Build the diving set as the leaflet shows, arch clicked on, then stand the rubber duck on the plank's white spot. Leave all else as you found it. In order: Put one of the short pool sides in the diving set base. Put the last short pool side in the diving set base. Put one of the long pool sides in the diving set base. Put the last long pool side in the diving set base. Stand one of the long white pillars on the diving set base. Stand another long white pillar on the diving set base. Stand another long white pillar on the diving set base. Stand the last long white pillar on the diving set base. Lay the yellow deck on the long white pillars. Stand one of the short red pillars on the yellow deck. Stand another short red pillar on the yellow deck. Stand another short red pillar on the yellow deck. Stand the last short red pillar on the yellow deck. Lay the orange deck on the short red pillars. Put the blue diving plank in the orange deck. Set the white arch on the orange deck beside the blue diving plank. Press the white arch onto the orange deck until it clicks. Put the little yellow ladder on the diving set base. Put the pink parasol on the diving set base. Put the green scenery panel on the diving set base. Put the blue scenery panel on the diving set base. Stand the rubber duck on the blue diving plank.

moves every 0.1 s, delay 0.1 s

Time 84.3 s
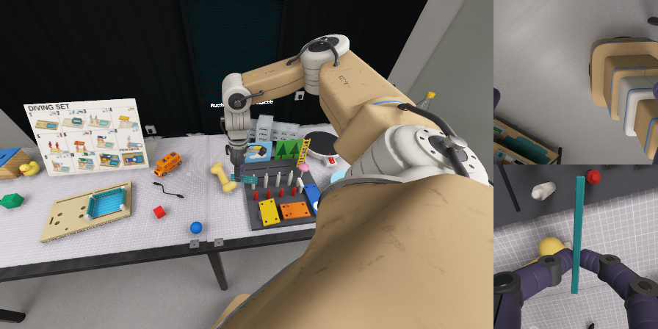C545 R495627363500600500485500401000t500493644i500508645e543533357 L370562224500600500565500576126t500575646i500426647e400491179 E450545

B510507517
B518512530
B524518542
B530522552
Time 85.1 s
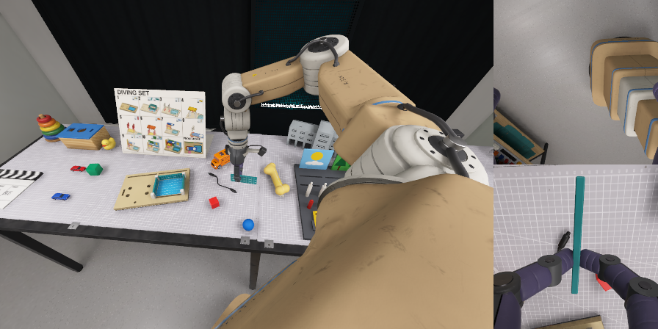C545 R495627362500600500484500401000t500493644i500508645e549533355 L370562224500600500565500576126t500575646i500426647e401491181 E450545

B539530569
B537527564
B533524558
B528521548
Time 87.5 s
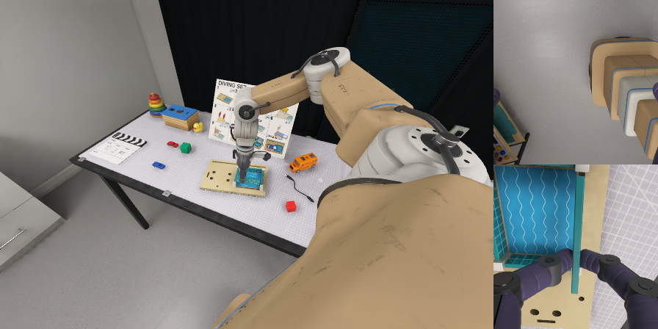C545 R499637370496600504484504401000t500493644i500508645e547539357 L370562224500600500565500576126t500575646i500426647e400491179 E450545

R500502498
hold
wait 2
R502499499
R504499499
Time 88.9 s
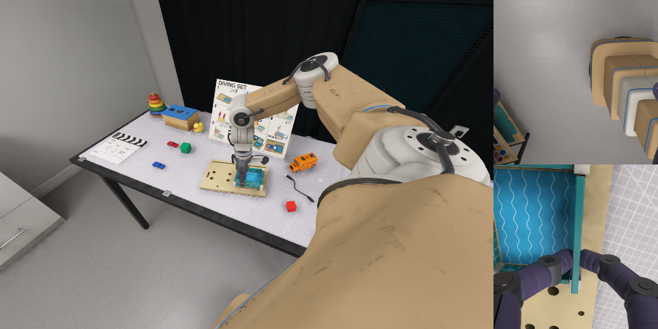C545 R499643370501600504485505401000t500493644i500508645e542542357 L370562224500600500565500576126t500575646i500426647e400491179 E450545

R501503499
hold
hold
hold
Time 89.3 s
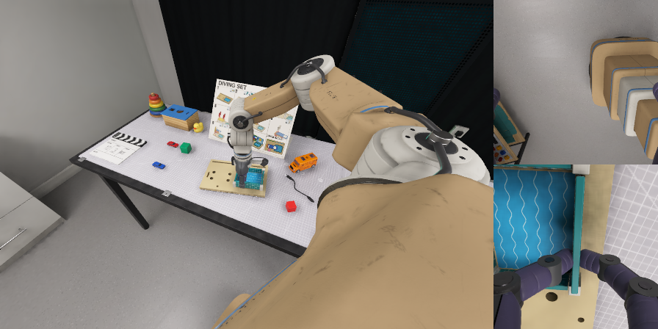C545 R499645370501600505485505401000t500493644i500508645e541543357 L370562224500600500565500576126t500575646i500426647e400491179 E450545

hold
R501500499499500499500
R501501499
R500501499500500500500
R500502499
R501503499
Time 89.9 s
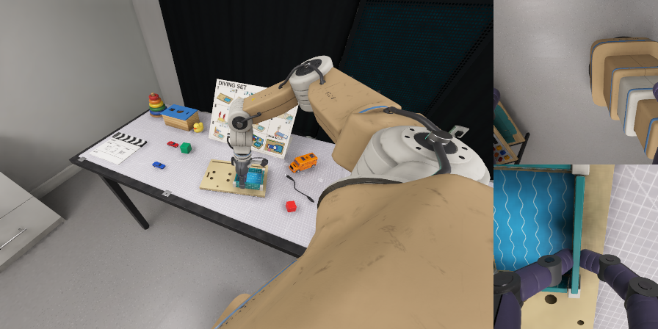C545 R499645370502600504484504401000t500493644i500508645e540543357 L370562224500600500565500576126t500575646i500426647e400491179 E450545

R501503499
R500503499
R500503499
R501503499
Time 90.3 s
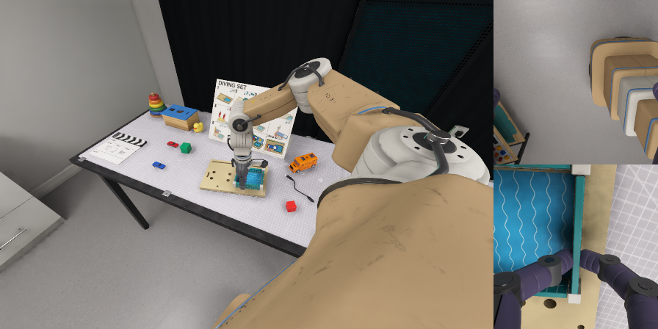C545 R499647370502600504484504401000t500493644i500508645e540544357 L370562224500600500565500576126t500575646i500426647e400491179 E450545

R501502499
hold
hold
R501499499
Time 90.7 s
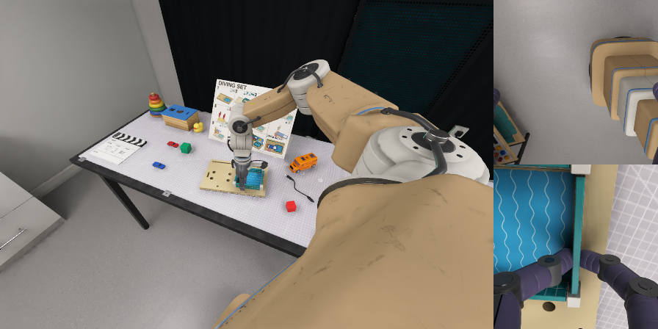C545 R499648370502600504485504401000t500493644i500508645e540545357 L370562224500600500565500576126t500575646i500426647e400491179 E450545

hold
hold
hold
R501498499
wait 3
Rt500520488i500467478
R500499499t500506497i500489495
Rt500499500i500501500
Rt500497500i500503500
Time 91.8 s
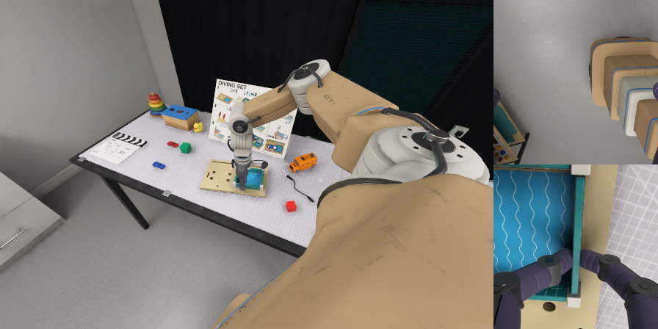C545 R499648370502600504484504401000t500492644i500508645e540545357 L370562224500600500565500576126t500575646i500426647e400491179 E450545

hold
hold
R501496499
R501486499
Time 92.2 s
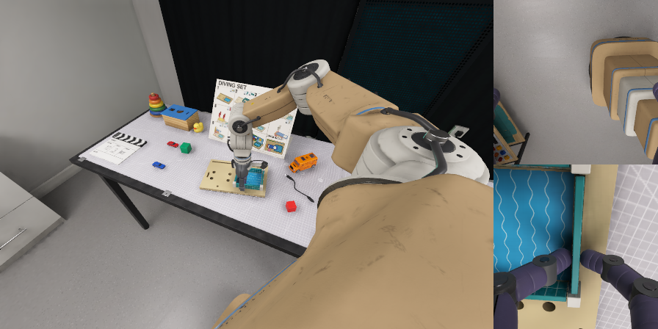C545 R499648370502600504484504401006t500489645i500511646e540545357 L370562224500600500565500576126t500575646i500426647e400491179 E450545

R501473499500499500500t500495500i500506500
R501461499499496500500t500493501i500507501
R503454499498493500500
R503455499497491500500t500496501
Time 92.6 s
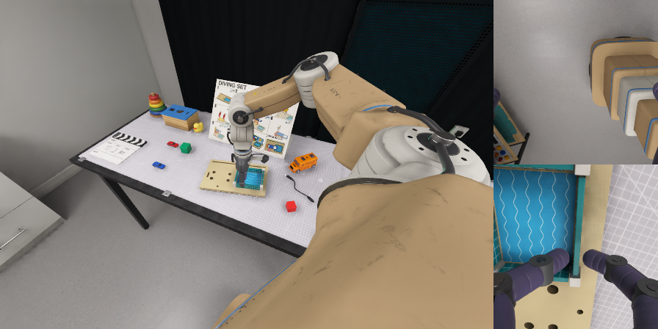C545 R499641370501600504486504401011t500486645i500514646e543540357 L370562224500600500565500576126t500575646i500426647e400491179 E450545

R503460499497492501500i500502500
R503471499498494500500
R502481499499496500500i500501500
R501490499
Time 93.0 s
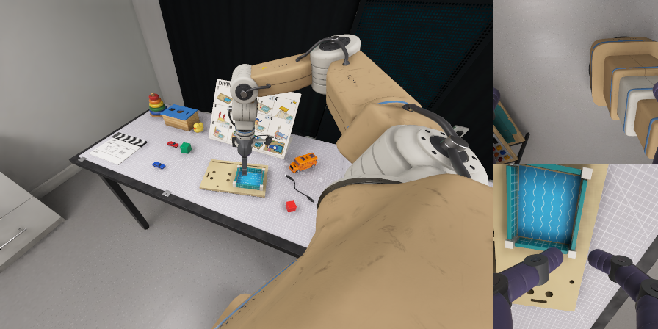C545 R500623370500600501498501400021t500481646i500518646e548533357 L370562224500600500565500576126t500575646i500426647e400491179 E450545

hold
hold
hold
B498498496
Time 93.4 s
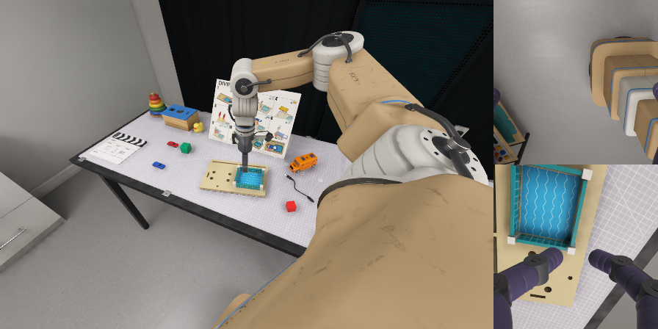C545 R500621370500600500499500400021t500481646i500519646e548532357 L370562224500600500565500576126t500575646i500426647e400491179 E450545

B492494486
B483489472
B475485459
B467480446
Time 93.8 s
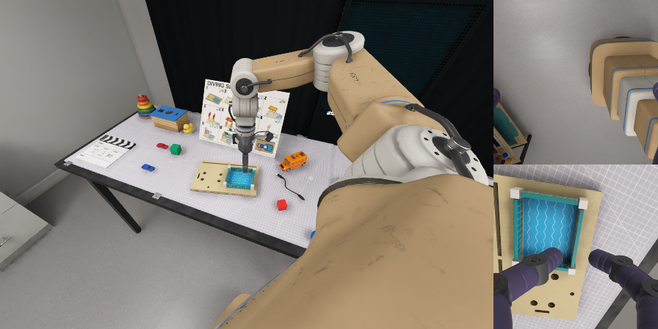C545 R501621370500600500499500400021t500481646i500519646e546532357 L371562224501600500565500576126t500575646i500426647e401491177 E450545

B461477437
B457475431
B454473425
B453472424
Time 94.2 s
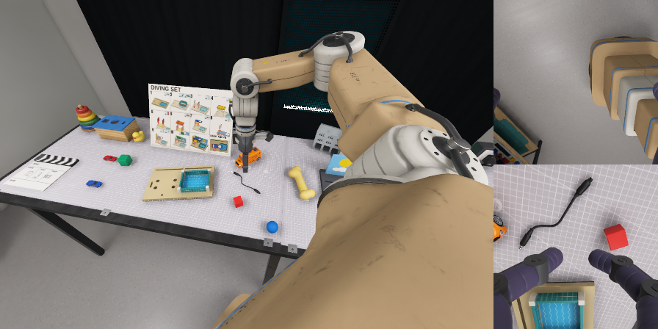C545 R501621370500600500499500400021t500481646i500519646e543532358 L370562224500600500565500576126t500575646i500426647e399491175 E450545

B454473426
B458475431
B461477437
B468480448
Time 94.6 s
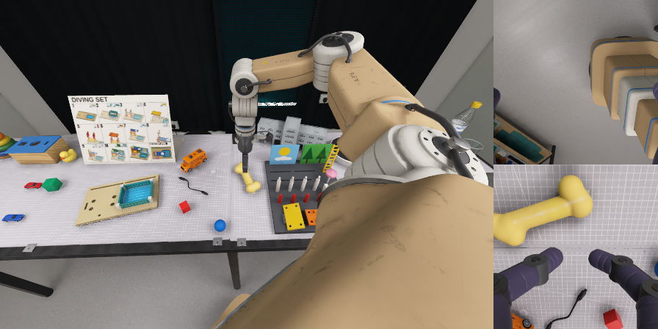C545 R500621370499600500499500400021t500481646i500519646e543532357 L370562224500600500565500576126t500575646i500426647e398491176 E450545

B475484460
R499498499 B484490474
B493496488
hold
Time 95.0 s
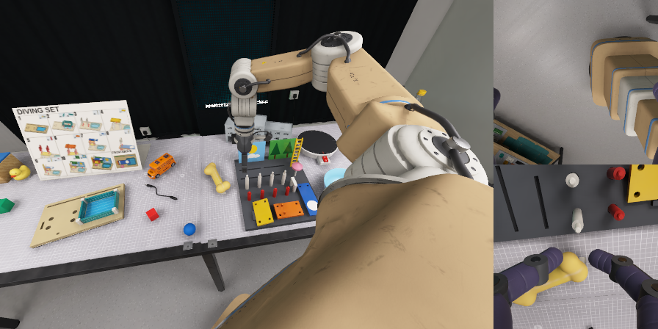C545 R499621370499600500499500400021t500481646i500519646e546532356 L369562224500600500565500576126t500575646i500426647e399491179 E450545

hold
hold
hold
hold
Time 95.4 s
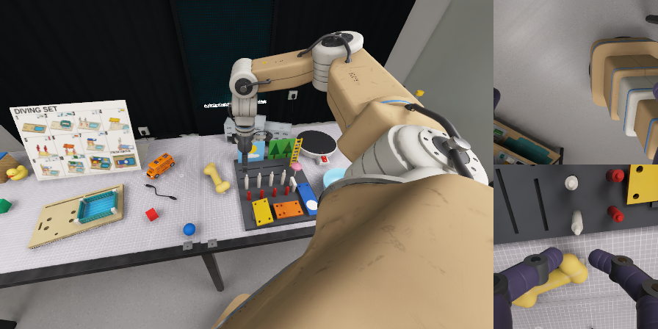C545 R500621370500600500499500400021t500481646i500519646e549532356 L370562224500600500565500576126t500575646i500426647e400491179 E450545

hold
hold
R502507498
R504517498500501500500
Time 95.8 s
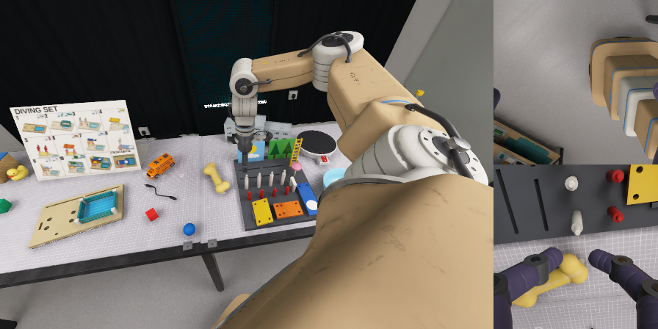C545 R500621370500600500499500400021t500481646i500519646e548532357 L370562224500600500565500576126t500575646i500426647e400491179 E450545

R504526498
R503529498
R502525498
R501518499
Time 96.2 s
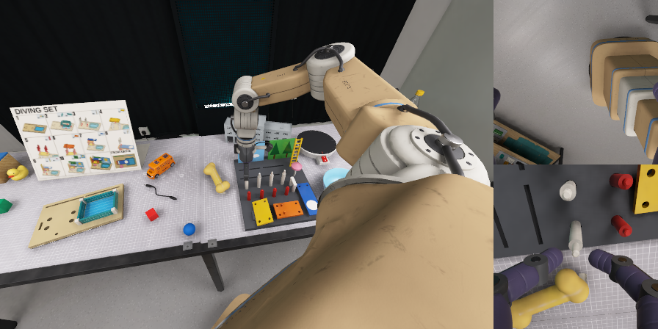C545 R502632370500600500498500400021t500481646i500519646e547537357 L370562224500600500565500576126t500575646i500426647e400491179 E450545

R501514499
R500509499
R500504498
hold
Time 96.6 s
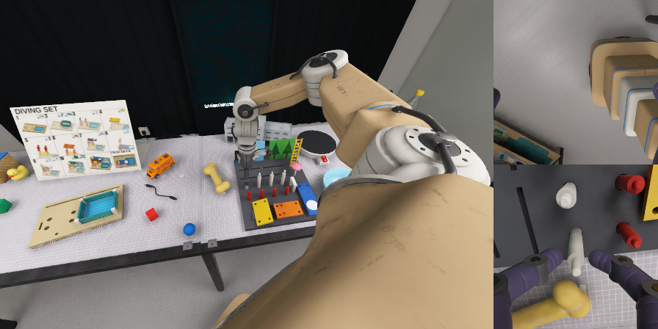C545 R502638370500600500498500400021t500481646i500519646e546540357 L370562224500600500565500576126t500575646i500426647e400491179 E450545

hold
Rt500504500i500496500
hold
Rt500504500i500495500
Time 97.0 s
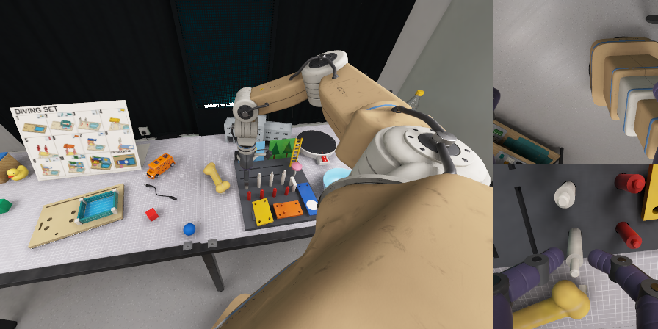C545 R502638369500600500498500400018t500483646i500517646e546540357 L370562224500600500565500576126t500575646i500426647e400491179 E450545

Rt500504500i500495500
R501499499t500504500i500495500
Rt500499500i500499500
Rt500512494i500481491
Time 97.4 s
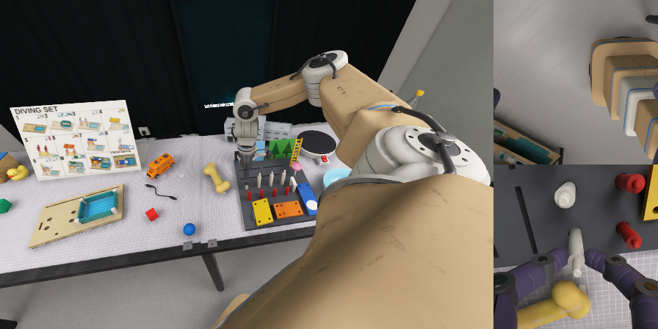C545 R502639370500600500498500400011t500486646i500514647e546540357 L370562224500600500565500576126t500575646i500426647e400491179 E450545

Rt500524487i500465478
Rt500532480i500457467
hold
hold
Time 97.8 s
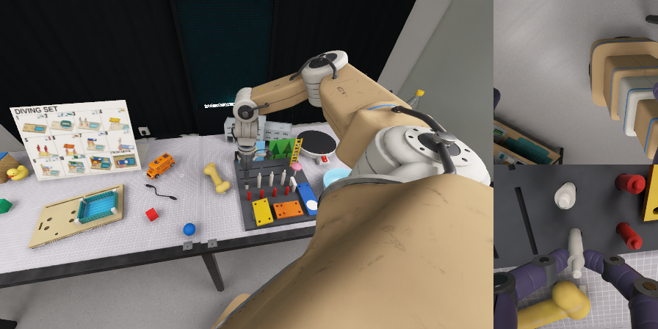C545 R502639370500600500498500400007t500488645i500511645e546540357 L370562224500600500565500576126t500575646i500426647e400491179 E450545

R500491499t500530482
R500483500i500457468
R502475504
R504472510500499500500
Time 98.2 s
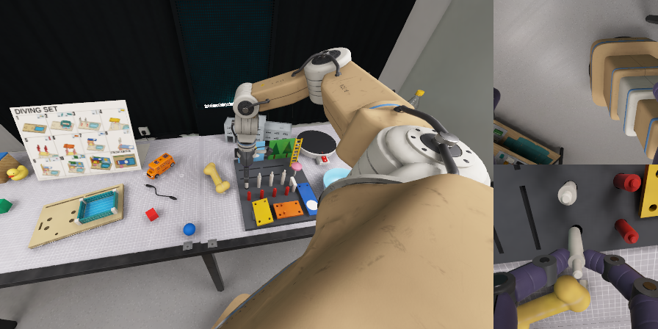C545 R502634370500600500498500400006t500489644i500512645e547539357 L370562224500600500565500576126t500575646i500426647e400491179 E450545

R507474518500497500500
R509480521500497499500
R508485519500497499500
R505490512
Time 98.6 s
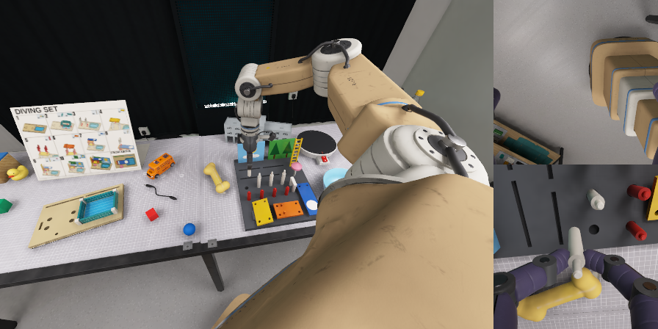C545 R505625378500600500502500400006t500489644i500512645e549535357 L370562224500600500565500576126t500575646i500426647e400491179 E450545

R503494506501499500500
hold
hold
hold
B501500502
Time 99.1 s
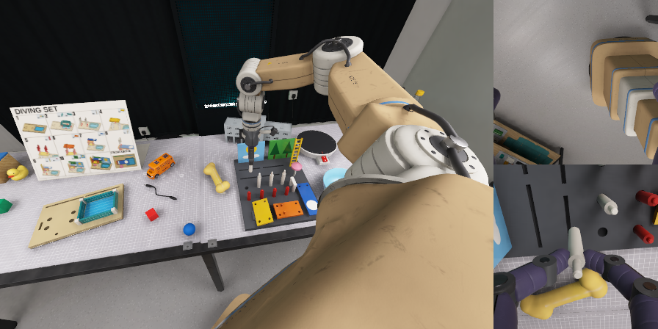C545 R506623380500600500503500400006t500489644i500512645e549534357 L370562224500600500565500576126t500575646i500426647e400491179 E450545

B505502507
B511505515
B516508523
B521511531
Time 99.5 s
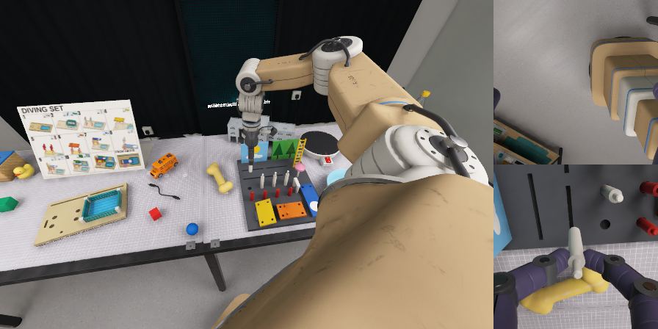C545 R505624381500600500503500400006t500489644i500512645e548534357 L370562224500600500565500576126t500575646i500426647e399491179 E450545

B527514539
B532517545
B535519550
B539521556
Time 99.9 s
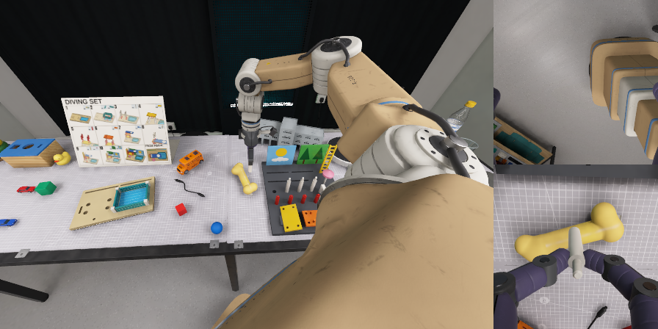C545 R505624380500600500503500400006t500489644i500512645e548534357 L370562224500600500565500576126t500575646i500426647e400491179 E450545

B542522560
B543523562
B544524564
B544524564
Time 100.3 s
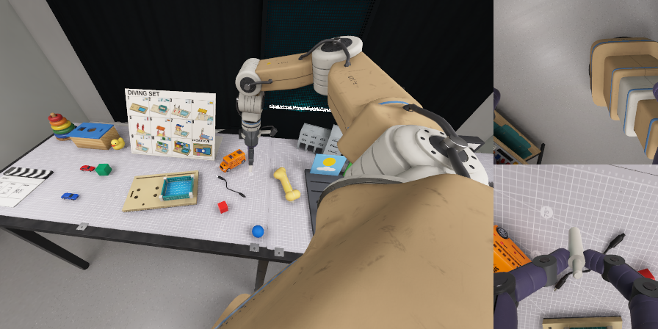C545 R505624380500600500503500400006t500489644i500512645e543534358 L370562224500600500565500576126t500575646i500426647e398491177 E450545

B544523563
B544524563
B541523559
B539521556
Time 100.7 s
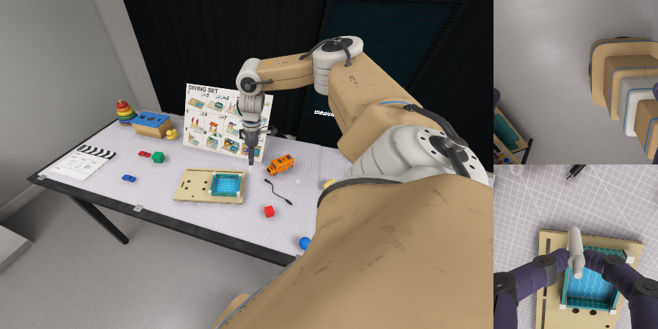C545 R505624380500600500503500400006t500489644i500512645e549534356 L370562224500600500565500576126t500575646i500426647e400491178 E450545

B535518550
B530516544
B527514539
B522511531
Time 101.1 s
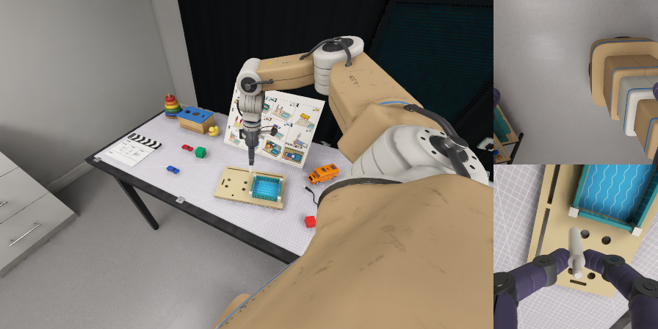C545 R506623380500600500503500400006t500489644i500512645e550534356 L371562224500600500565500576126t500575646i500426647e401491178 E450545

B517508523
B510505515
B504502507
hold
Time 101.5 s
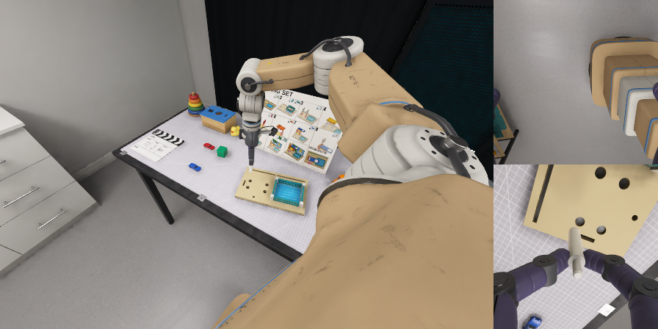C545 R506624380500600500503500400006t500489644i500512645e551534356 L371562224500600500565500576126t500575646i500426647e401491178 E450545

hold
hold
hold
hold
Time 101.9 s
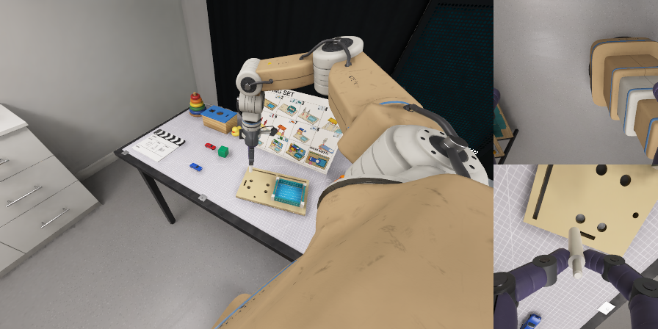C545 R505624380500600500503500400006t500489644i500512645e549534357 L370562224500600500565500576126t500575646i500426647e400491179 E450545

hold
hold
R501508497499500500500
R502517495498500499500
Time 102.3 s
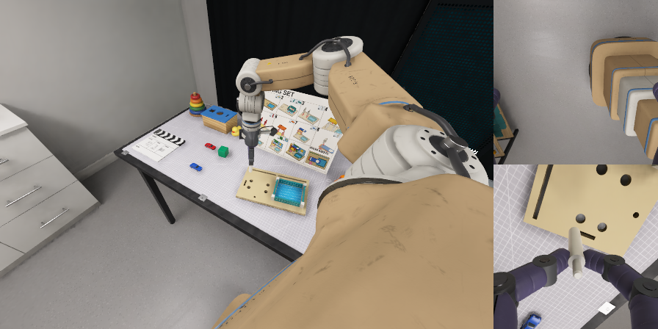C545 R506624380500600500503500400006t500489644i500512645e549534357 L370562224500600500565500576126t500575646i500426647e400491179 E450545

R502521495498500499500
R502518496498500500500
R502513497499500500500
R501508498
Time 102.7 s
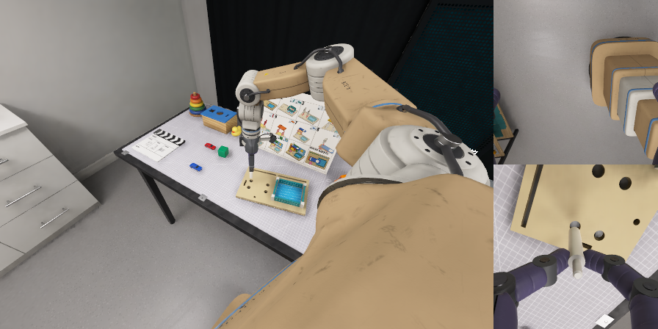C545 R506632379501600497503497400006t500489644i500512645e547538357 L370562224500600500565500576126t500575646i500426647e400491179 E450545

R500505499
R500504499
hold
hold
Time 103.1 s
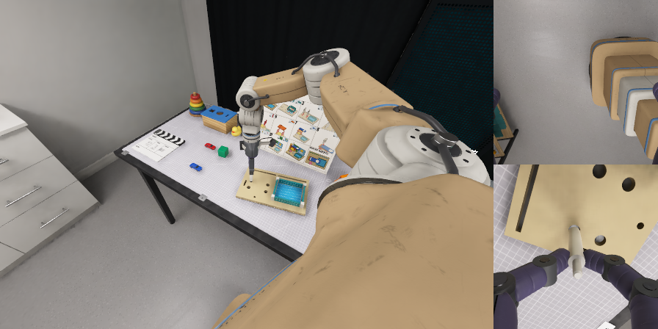C545 R506635379501600497503497400006t500489644i500512645e546539357 L370562224500600500565500576126t500575646i500426647e400491179 E450545

hold
R501499499
R501500499
R501501499
R500501499
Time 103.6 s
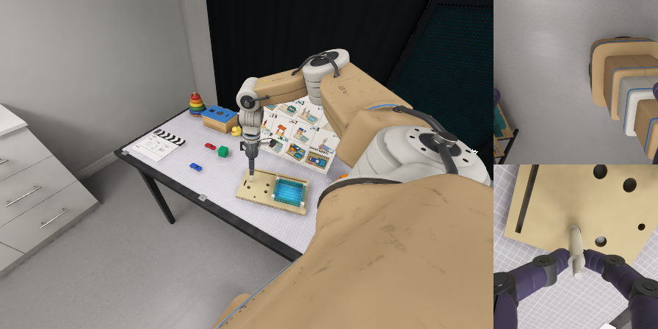C545 R506636379501600497503497400006t500489644i500512645e547540357 L370562224500600500565500576126t500575646i500426647e400491179 E450545

R500502498
R500503498
R501503499
R501503499
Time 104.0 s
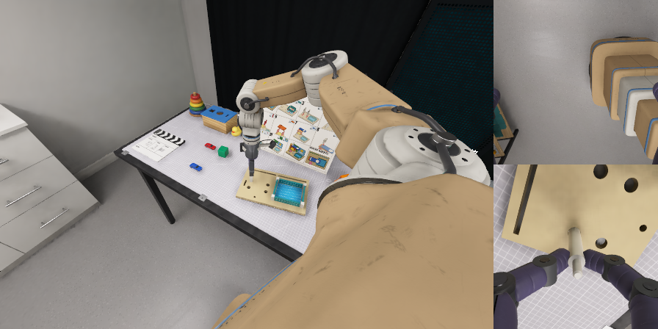C545 R506637379501600497503497400006t500489644i500512645e546541357 L370562224500600500565500576126t500575646i500426647e400491179 E450545

R501503499
R500503499
R500502499
hold
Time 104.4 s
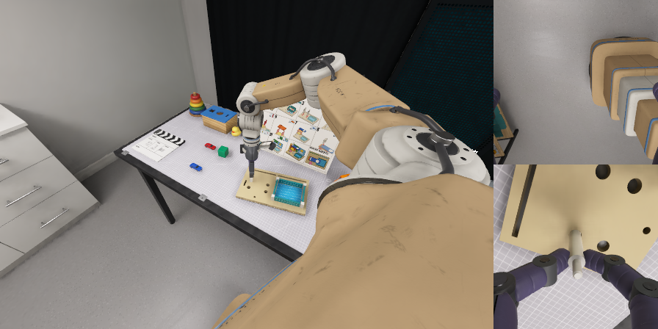C545 R506639379501600497503497400006t500489644i500512645e546542357 L370562224500600500565500576126t500575646i500426647e400491179 E450545

hold
hold
R501499499
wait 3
R501498499
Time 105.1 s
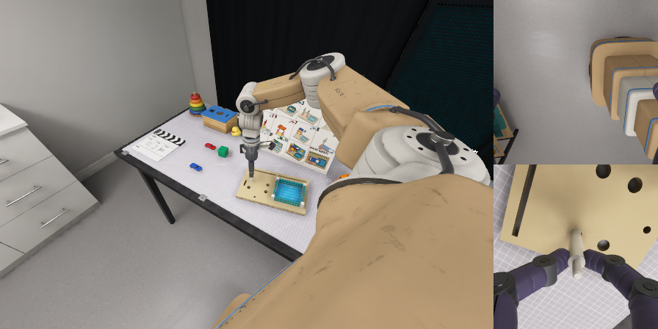C545 R506639379501600497503497400006t500489644i500512645e546542357 L370562224500600500565500576126t500575646i500426647e400491179 E450545

hold
hold
hold
Rt500521489i500467480
Rt500506498i500489496
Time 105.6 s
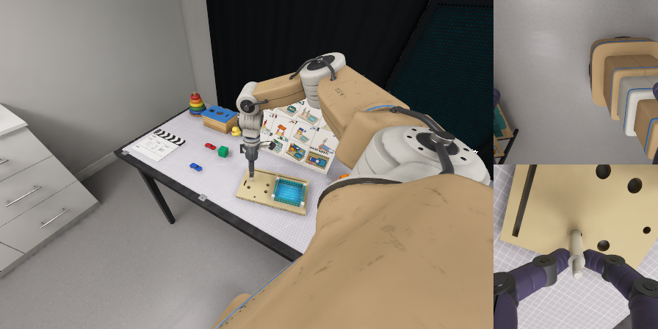C545 R506639379501600497503497400006t500489644i500512645e546541357 L370562224500600500565500576126t500575646i500426647e400491179 E450545

Rt500499500i500501500
R500499499t500497500i500503500
Rt500497500i500503500
hold
hold
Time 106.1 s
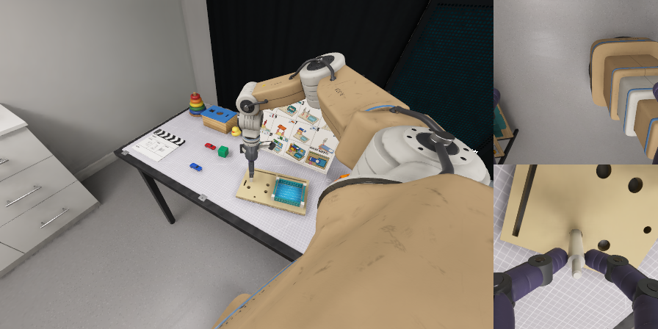C545 R506639379501600497503497400014t500485645i500515646e545542357 L370562224500600500565500576126t500575646i500426647e400491179 E450545

Rt500498500i500503500
R501495498t500497500
R500485498t500497501
R500473498
